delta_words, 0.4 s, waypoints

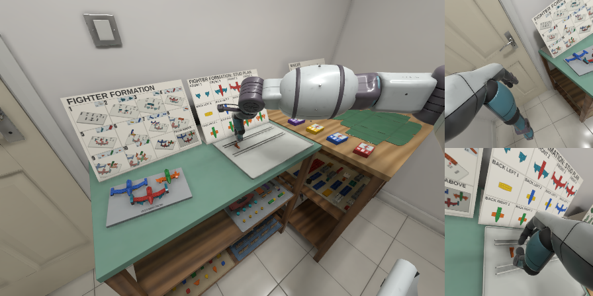R 69 390 621, 2 100 -1, -5 1 100, 0, tips 24 44 133, 27 73 136, 8 54 93. L -489 206 24, 0 100 0, 55 0 -83, 119, tips 22 14 152, 30 -130 154, 6 -130 154. Base. Head -34 36. Camera 450, 0 58 81, 100 0 0

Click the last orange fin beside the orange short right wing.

R left 3 away 4 ccw 28 tipleft 1 open 1t500500500i500499500m500500500 L right 0 B500500500 E501500
